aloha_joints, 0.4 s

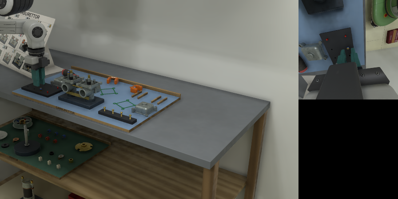R joints -99 72 110 119 -64 -82 66, 592 187 60, 0 0 -100, -100 2 0, 19. Torso joints 534. Base. Camera -581 -1080 705, 78 48 -39, 53 -85 2
[-1.731, 1.251, 1.922, 2.069, -1.120, -1.432, 1.160, 0.20, 0.534, 0.000, 0.000, 0.000]

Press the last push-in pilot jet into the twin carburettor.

[-1.730, 1.236, 1.940, 2.053, -1.100, -1.419, 1.165, 0.20, 0.534, 0.000, 0.000, 0.000]
